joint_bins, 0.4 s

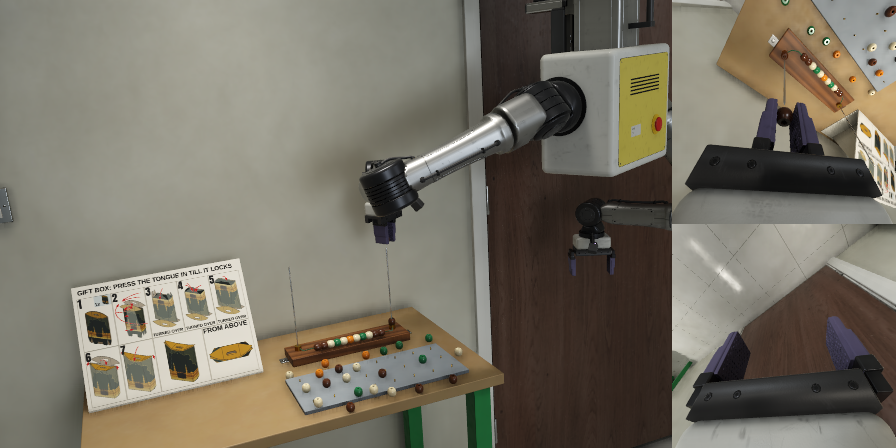R joints -41 4 -5 130 0 -89 58, 140 -220 850, 0 0 -100, 78 62 0, 94. L joints 51 60 -66 113 69 -87 55, 447 319 1041, 0 0 -100, -10 99 0, 19. Torso joints 503. Base. Camera -705 1537 1503, 72 -65 -24, -69 -72 -9

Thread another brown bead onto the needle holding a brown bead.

128 128 128 128 128 128 128 255 125 126 120 122 122 138 127 43 128 128 128 128
